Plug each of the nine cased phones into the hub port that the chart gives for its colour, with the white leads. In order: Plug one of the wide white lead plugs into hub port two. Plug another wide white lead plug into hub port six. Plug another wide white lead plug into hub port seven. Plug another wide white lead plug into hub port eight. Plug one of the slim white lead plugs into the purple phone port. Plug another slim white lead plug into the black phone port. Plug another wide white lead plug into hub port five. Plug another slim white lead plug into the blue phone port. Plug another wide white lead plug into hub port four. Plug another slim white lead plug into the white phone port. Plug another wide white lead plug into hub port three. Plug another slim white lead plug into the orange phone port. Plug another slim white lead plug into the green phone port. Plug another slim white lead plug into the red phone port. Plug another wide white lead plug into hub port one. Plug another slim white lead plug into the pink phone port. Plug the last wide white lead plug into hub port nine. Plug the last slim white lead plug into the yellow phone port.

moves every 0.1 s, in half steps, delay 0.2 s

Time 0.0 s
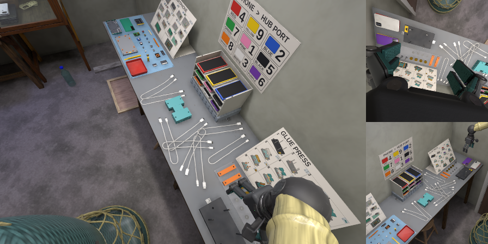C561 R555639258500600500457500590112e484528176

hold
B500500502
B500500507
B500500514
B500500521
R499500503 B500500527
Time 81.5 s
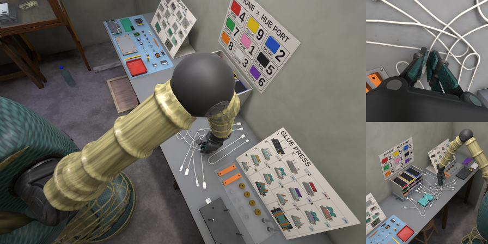C561 R551731337492600501511500599012e513565306

R500514500502500504494
R500516500499500503495
R499516498499500503500
R499518498
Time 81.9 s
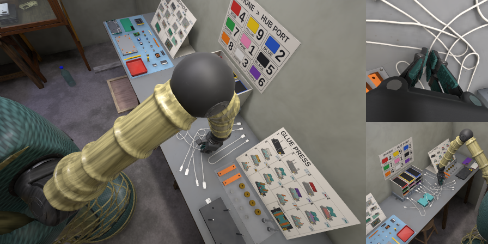C561 R551730337492600501511500599009e513565305

hold
hold
hold
hold
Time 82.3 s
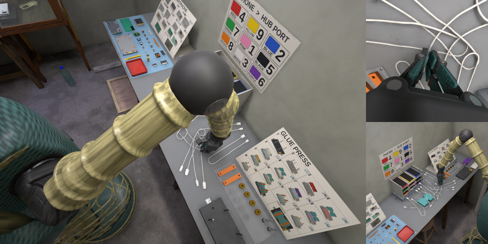C561 R551730337492600501511500599006e513565306

hold
R499508498502500504519
R498502501
R498500501
hold
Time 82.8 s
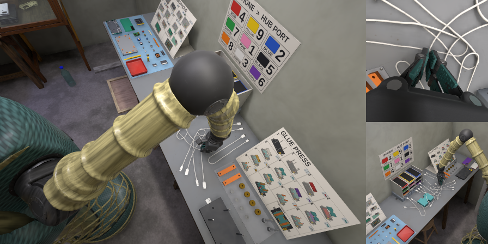C561 R551730337492600501511500599009e513565306

R498490501
R498486501
R500488500
hold
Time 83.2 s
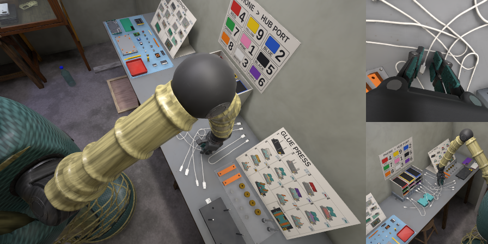C561 R551730337491600501511500599025e513565305

hold
hold
R501502502
R503506501499500498500
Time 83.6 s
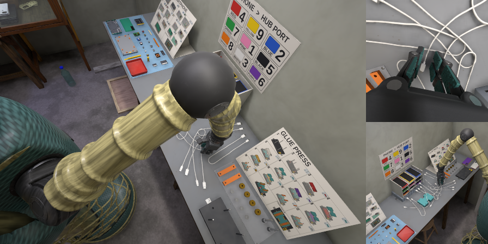C561 R551728337491600501511500599025e512564304

R504510500499498498500
R503510501
R500510500
R500508500
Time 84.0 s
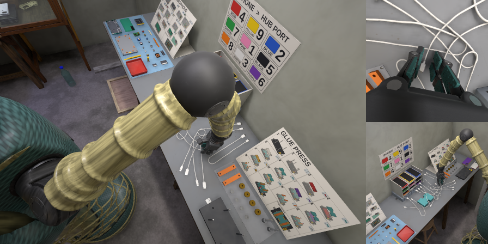C561 R552730337491600501511500599025e513565305

R500506500
hold
R498502501499500498495
hold
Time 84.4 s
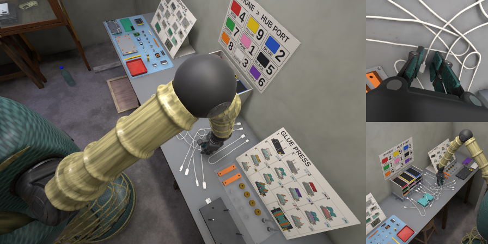C561 R552732337491600501510500599025e514566306

R499500503500500500494
R500500504
hold
hold
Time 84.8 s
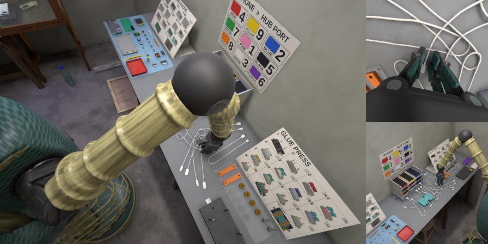C561 R552732337492600501510500599018e514566306

R499500503
hold
hold
hold
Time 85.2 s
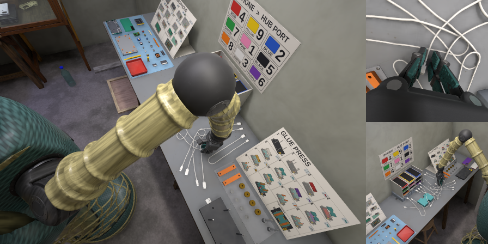C561 R552732338492600501510500599017e514566307

hold
R500500500500500500483
hold
hold
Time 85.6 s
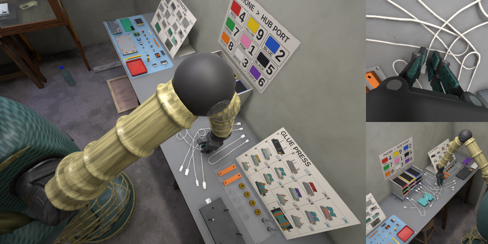C561 R552732338492600501510500599017e514566307

hold
hold
R498500501
R498502501
hold
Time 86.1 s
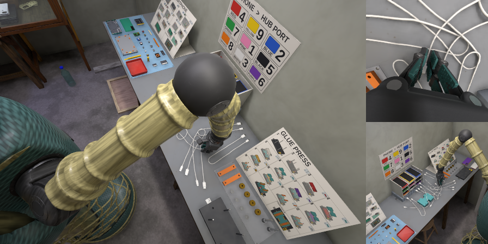C561 R552732338492600501510500599011e514566307

hold
R500484500
R500462500
R498428501
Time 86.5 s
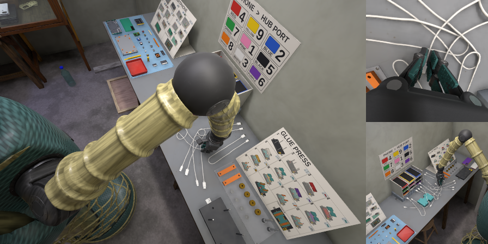C561 R552732338492600501510500599011e514566307

R496402502
R495386509500498500500
R491386519498492501500
R482408549498482501500e447456493
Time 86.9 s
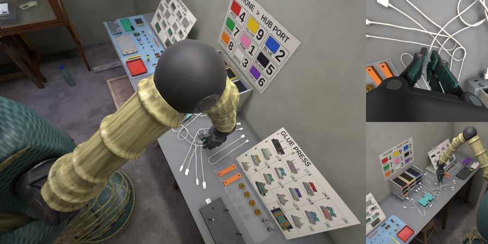C561 R552715338492600501510500599011e506557302

R473434584498472501500
R468464606500464500500
R461486615500462500500
R461496615502460499500
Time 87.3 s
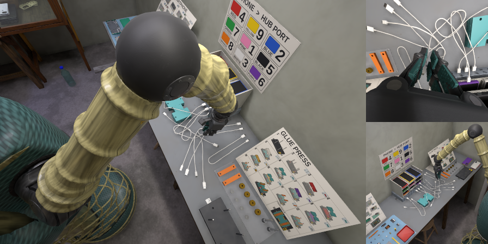C561 R547697351492600499494500600011e494547301

R466498616502460499500
R491502609502466499500
R520508600502474499500
R544512575503484501500
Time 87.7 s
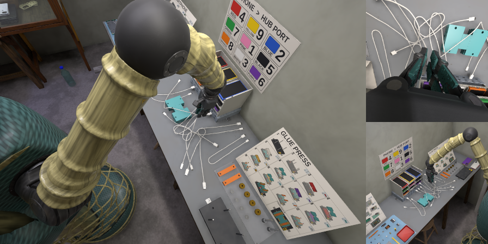C561 R540696376494600497465501594011e491550313

R555512546
R545508524e532530508
R527504512e521518502
R511502506
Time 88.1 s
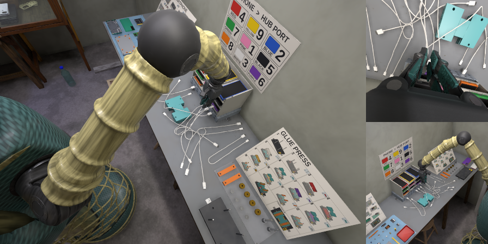C561 R549698390493600496456500590011e497559322

R503498503
hold
hold
hold
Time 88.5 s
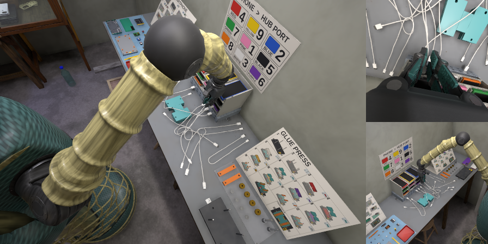C561 R552699392494600497456500590011e500561323

hold
hold
hold
R500500500
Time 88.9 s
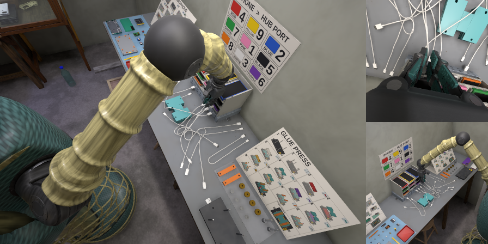C561 R552699391494600497456500590011e500561323

R503500503
R506500504498500501500
hold
R501498502
R502498504
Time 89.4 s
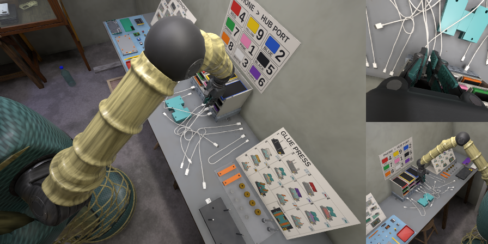C561 R553699392493600497456500590011e500562323

R503498503
R505500502
R505502502
R503500503
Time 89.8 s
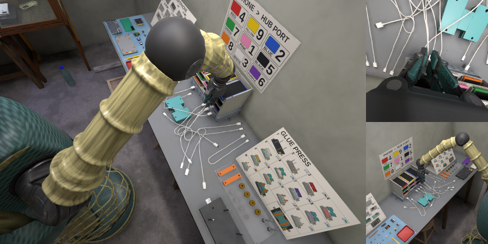C561 R553699392493600496456500590011e500562324

hold
R501498502
hold
hold
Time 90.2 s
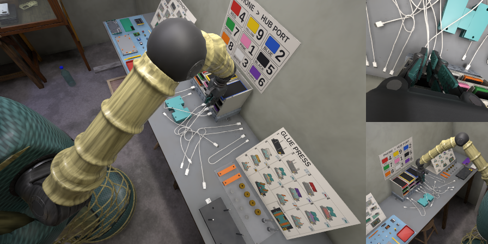C561 R554699393493600496456500590011e501563324

R503498501
R503498503
R505498502501500497500
R508498503
R509498505
R511498506
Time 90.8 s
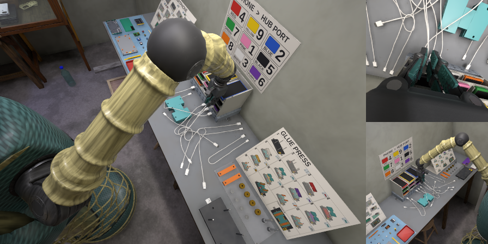C561 R554699393493600496456500590011e501563324

R511498506
R509498505
hold
hold
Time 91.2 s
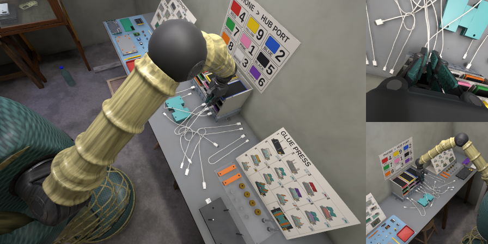C561 R555699393493600496456501590011e501564325

R500500500
R497500499
R495500498
hold
hold
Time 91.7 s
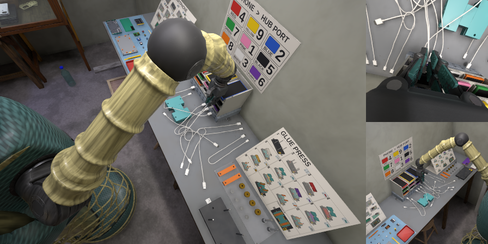C561 R555699393494600497456500590011e501563324

R497500499501500502510
hold
hold
hold
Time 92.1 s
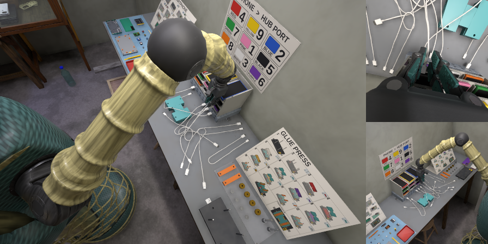C561 R555699393494600497456500590016e501563324

R497496499
R489484494
R478472485499502498500
R472458462499516498500
R476452436501534497503
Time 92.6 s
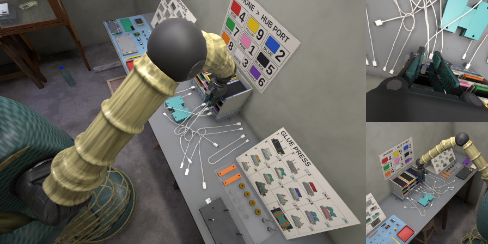C561 R554698393494600497456500590021e500562323

R495466415502554495500
R517490405501566493500
R529522407499570494500
R532548409498570495500
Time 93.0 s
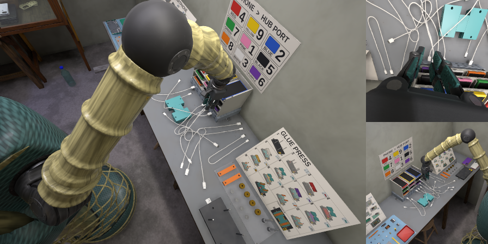C561 R550690383495600499473500596023e491551316

R529572417497562493500
R525590428497554493500
R519600439498544495500e539546535
R514602452498536496500e546552530
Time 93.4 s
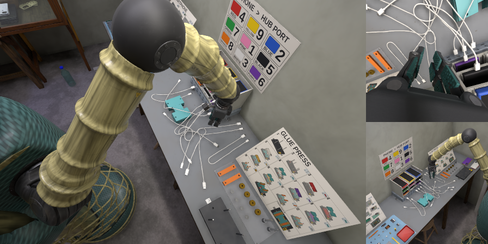C561 R557699361501600500529500596024e490551318

R510590469498524496500e541552530
R504574483497512499500
R499548494499504498500
R499530498
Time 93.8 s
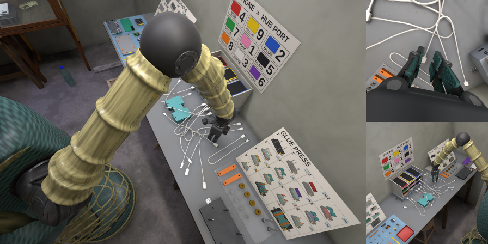C561 R561720350503600498554500584024e499562325

R497514499
R498504501
hold
hold
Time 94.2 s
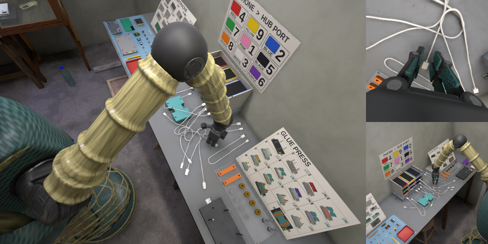C561 R561728349503600498556500583024e503567327

hold
R499500503500502500500
R498502505500504500500
R497504508500504500500
R496506506
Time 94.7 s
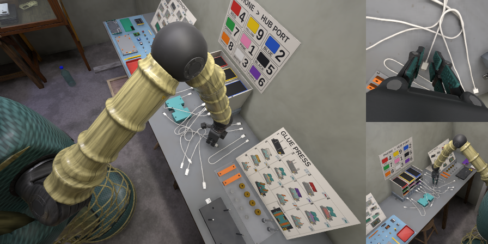C561 R561728349504600498557500582024e502567327

R499508503
R500508500
R500508500
R498508501
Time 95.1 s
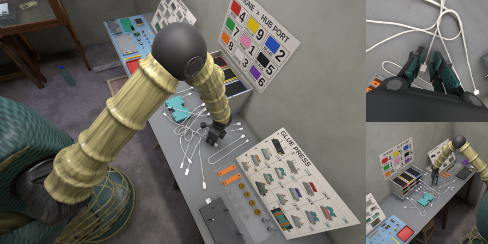C561 R560730350503600498558500582024e503568329

R498508501
R500508500
R500508500
hold
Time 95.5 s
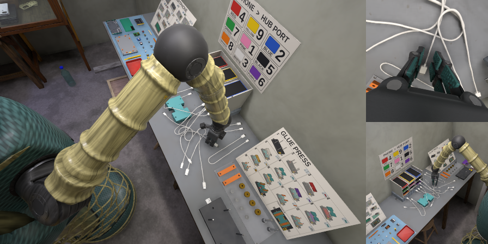C561 R560732350503600498558500582024e504569329

hold
R500504500498502501490
R500504500500502500490
R500504500500500500478
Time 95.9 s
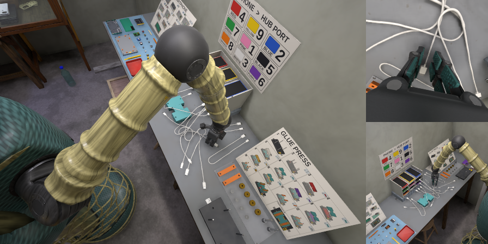C561 R560732350503600498558500582024e504570329

hold
hold
hold
hold
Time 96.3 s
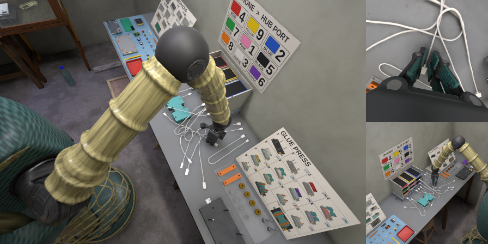C561 R560732351503600498558500581015e504570329

hold
R497484499
R496462500
R482432510499492498500
R463414521499484498500
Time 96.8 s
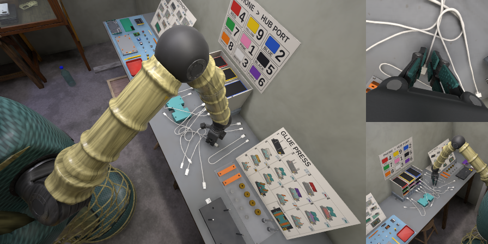C561 R560731350503600498558500581015e504569329

R437414536497474499500
R419426549498464501500
R411442556498460501500
R407450563500456500500
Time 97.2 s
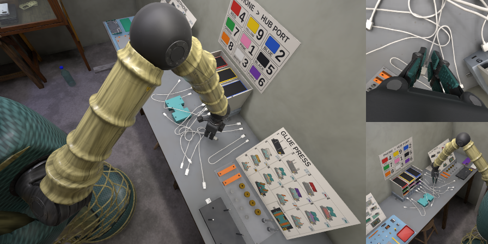C561 R553715355505600498548500588015e491557327

R410462574500452500500e448470497
R420478587500448500500
R448504601500446500500
R474530610500446500500
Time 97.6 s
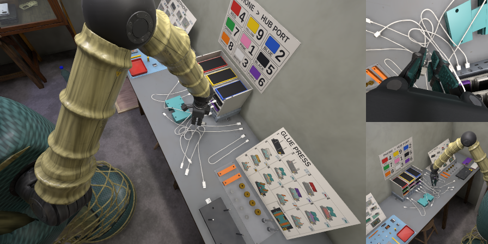C561 R534704368506600499517500598015e476548327

R496550611501452502500
R514562605503458501500
R527568597502464499500
R533568586502470499500
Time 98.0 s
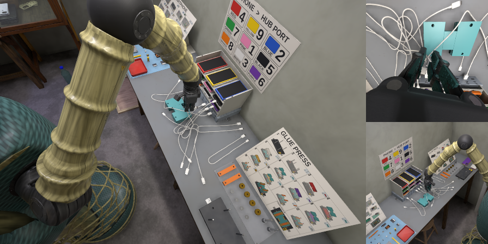C561 R526709391506600500479501598015e477554336

R537562565502480499500
R538554542504488498500
R532538523
R523524512
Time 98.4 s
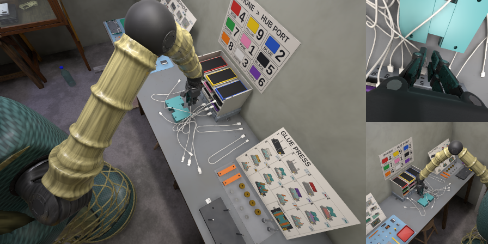C561 R533723409506600501458501591015e487570347

R511510506
hold
hold
hold
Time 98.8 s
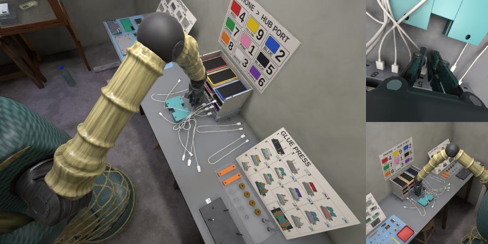C561 R538728412506600503456500590015e492576349

hold
hold
hold
hold
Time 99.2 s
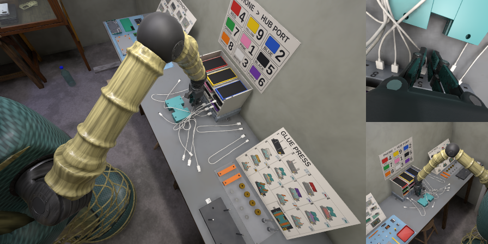C561 R538728412506600503456500590015e492576350

R503500503
R504500505
R504500505
R503500503
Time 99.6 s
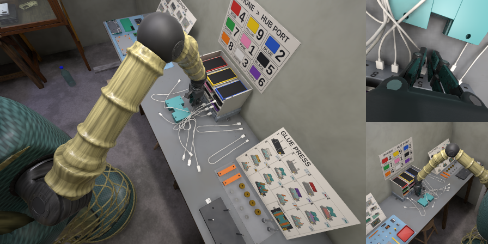C561 R538728412506600503456500590015e492576350

R503500503
R505500502
R506500504
R509498505
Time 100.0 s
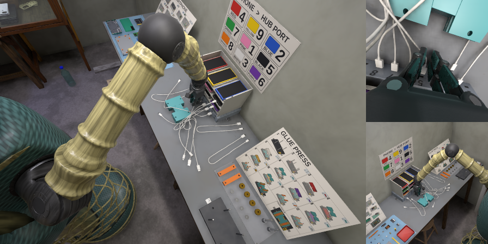C561 R539728413506600503456500590015e492577350

R507498506
R509498505
R511498504
R513498505
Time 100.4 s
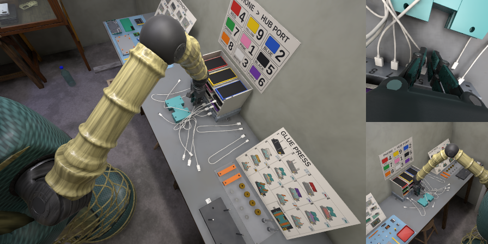C561 R540728414506600503456500590015e493578350

R514498507
R515500509
R514500507
hold
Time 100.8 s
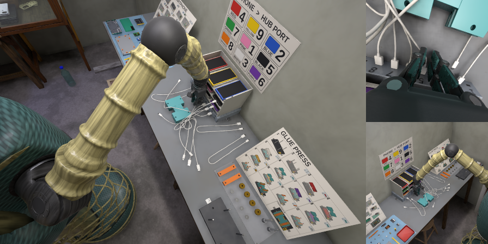C561 R541728414505600502456500590015e494579350

hold
hold
R503500501
R497500499
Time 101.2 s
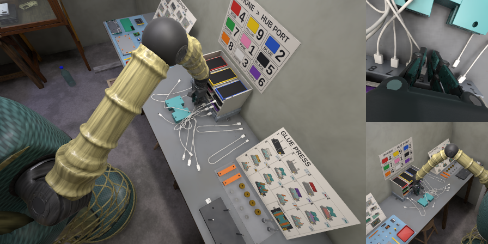C561 R542728414505600502456500590015e495579350

hold
hold
R497498499
hold
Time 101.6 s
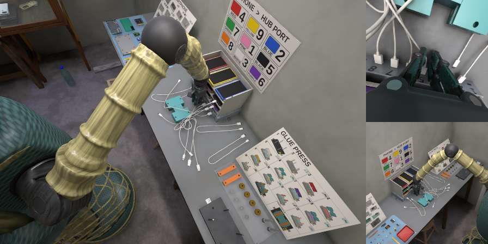C561 R542729414506600503456500590015e494578350

R497500499500500500510
hold
R497498499
hold
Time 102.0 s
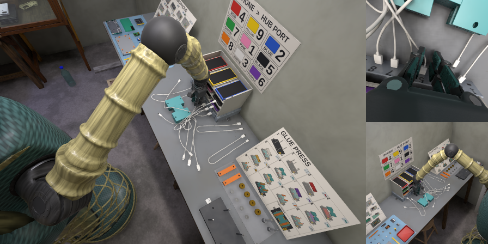C561 R541729414506600503456500590025e494578350

R494494496
R485482491
R470466496498500501500
R454454505497500503500
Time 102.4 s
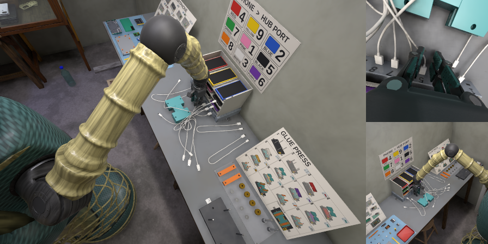C561 R540728414506600503456500590025e493578350

R452460519497500508497
R464476531495500509500
R475496542495498509495e506518513
R478508549496498511500
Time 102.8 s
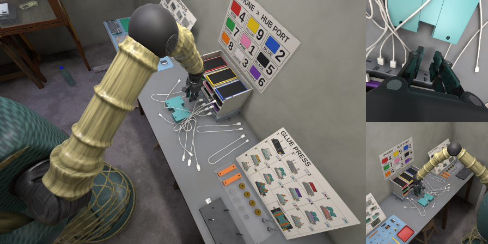C561 R532719416503600501456500590023e488571348

R481520546496498511500
R485534540497498508500
R488540527498500505500
R495532513
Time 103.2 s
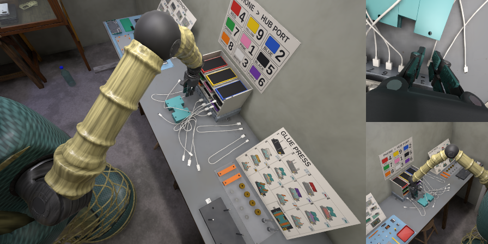C561 R527722425496600498454500589020e490577352

R499518503
hold
hold
hold
